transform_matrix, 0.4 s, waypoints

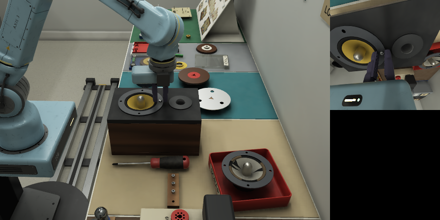R 535 -80 145, 0 0 -100, 100 8 0, 15. Base. Camera 570 -805 641, -3 80 -60, 100 4 -1
matrix: -0.077 0.997 0.001 0.535 0.997 0.077 -0.002 -0.080 -0.002 0.001 -1.000 0.145; gripper: 0.015
base: 0.000 0.000 0.000

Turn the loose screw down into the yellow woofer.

matrix: -0.826 0.564 0.002 0.532 0.564 0.826 0.000 -0.076 -0.001 0.001 -1.000 0.145
